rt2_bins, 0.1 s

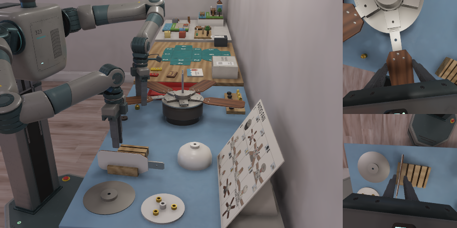R 574 -249 135, 0 0 -100, -16 99 0, 25. L 488 146 137, -3 -2 -100, 65 -76 0, 84. Base. Camera 1147 -1210 771, -32 85 -43, 94 34 -1

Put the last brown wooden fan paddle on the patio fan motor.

0 127 128 118 128 128 128 205 128 128 123 128 128 128 108 128 128 128
